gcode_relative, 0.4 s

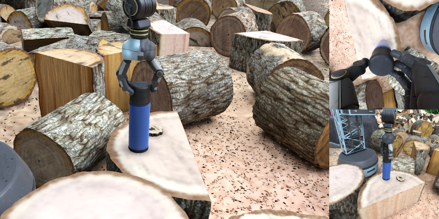R 676 -108 556, 0 -2 -100, -91 42 -1, 66, tips 0 -52 174, 30 25 176, 0 37 176, -30 25 176. Camera 187 -1150 1026, 45 78 -43, 88 -47 6

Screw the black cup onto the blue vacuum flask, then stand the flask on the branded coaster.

G91 G1 X3.0 Y-3.0 Z29.2 A-0.2 B-0.7 C1.4 S51.2
